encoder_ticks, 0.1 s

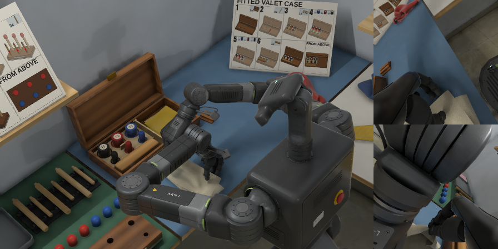R joints 76 24 -66 91 94 -66 -32, 478 38 106, 0 14 -99, -1 99 14, 0, tips 15 41 126, 22 49 125, 8 49 126, -10 43 56, -22 41 51. L joints 90 22 -95 109 80 -62 6, 375 -26 26, -4 24 -97, -14 96 25, 32, tips 15 -23 124, 24 -71 126, 6 -71 125, -10 -41 66, -21 -39 60. Torso joints 230. Base. Camera -484 926 1496, 51 -51 -69, -73 -68 -5
2912,2320,1302,3082,3117,1296,1688,0,15,41,126,22,49,125,8,49,126,-10,43,56,-22,41,51,3067,2301,968,3291,2954,1337,2121,32,15,-23,124,24,-71,126,6,-71,125,-10,-41,66,-21,-39,60,230,0,0,2048

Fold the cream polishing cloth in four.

2912,2320,1302,3081,3118,1296,1688,0,17,68,115,20,37,120,5,37,120,-10,43,56,-21,41,52,3062,2302,966,3292,2946,1341,2123,32,15,-23,124,24,-71,126,6,-71,125,-10,-41,65,-21,-40,59,230,0,0,2048
